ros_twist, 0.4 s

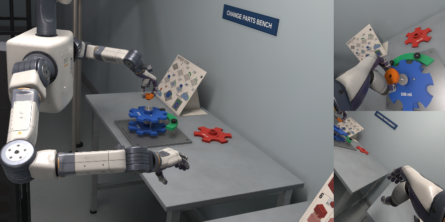R 560 -321 213, 31 40 -86, 53 68 50, 56, tips 15 11 125, 21 82 126, 4 82 125, -12 83 122, -27 85 109. L 414 471 208, 1 0 -100, -68 -74 -1, 45, tips 15 -16 124, 24 -76 125, 6 -76 125, -10 -42 56, -22 -42 51. Base. Camera 548 -1542 887, -2 94 -35, 100 5 8

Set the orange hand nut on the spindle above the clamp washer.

right_twist: {linear: {x: 0.000, y: 0.000, z: 0.000}, angular: {x: 0.00, y: 0.00, z: 0.00}}
right_gripper: {position: 0.056}
right_thumb: {thumb_x: 0.000, thumb_y: 0.000, thumb_z: 0.000}
right_index: {index_x: 0.000, index_y: 0.000, index_z: 0.000}
right_middle: {middle_x: 0.000, middle_y: 0.000, middle_z: 0.000}
right_ring: {ring_x: 0.000, ring_y: 0.000, ring_z: 0.000}
right_little: {little_x: 0.000, little_y: 0.000, little_z: 0.000}
left_twist: {linear: {x: 0.010, y: -0.019, z: -0.042}, angular: {x: 0.00, y: 0.00, z: 0.00}}
left_gripper: {position: 0.030}
left_thumb: {thumb_x: 0.000, thumb_y: 0.000, thumb_z: 0.000}
left_index: {index_x: 0.000, index_y: 0.000, index_z: 0.000}
left_middle: {middle_x: 0.000, middle_y: 0.000, middle_z: 0.000}
left_ring: {ring_x: 0.000, ring_y: 0.000, ring_z: 0.000}
left_little: {little_x: 0.000, little_y: 0.000, little_z: 0.000}
cmd_vel: {linear: {x: 0.000, y: 0.000}, angular: {z: 0.000}}
